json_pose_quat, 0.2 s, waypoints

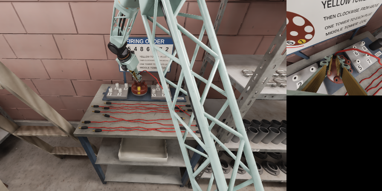R 923 50 135, 33 -39 -86, -76 -66 0, 15. Base. Head -12 37. Camera 65 192 612, 78 -17 -60, -21 -98 0
{"arm": {"position": [0.923, 0.050, 0.135], "rotation": [0.111, 0.877, -0.400, 0.241], "gripper": 0.015}, "base": [0.000, 0.000, 0.000], "head": [-0.211, 0.643]}

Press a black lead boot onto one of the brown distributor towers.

{"arm": {"position": [0.923, 0.052, 0.137], "rotation": [0.109, 0.878, -0.400, 0.239], "gripper": 0.026}, "head": [-0.212, 0.643]}
